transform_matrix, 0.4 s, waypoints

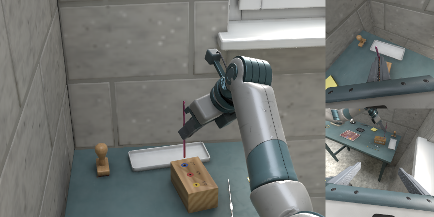R 604 -140 295, 23 75 -63, 96 -30 0, 128. L 781 367 150, 65 2 -76, 3 -100 1, 3. Camera -2 1053 784, 69 -54 -48, -63 -78 -2
right matrix: 0.187 0.955 0.229 0.604 0.597 -0.296 0.746 -0.140 0.780 -0.003 -0.625 0.295; gripper: 0.128
left matrix: 0.756 0.033 0.654 0.781 0.029 -0.999 0.017 0.367 0.654 0.006 -0.757 0.150; gripper: 0.003

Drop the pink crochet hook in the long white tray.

right matrix: 0.186 0.955 0.230 0.604 0.597 -0.296 0.746 -0.140 0.780 -0.002 -0.625 0.295
left matrix: 0.746 -0.148 0.649 0.803 -0.278 -0.955 0.102 0.360 0.605 -0.257 -0.754 0.158; gripper: 0.000
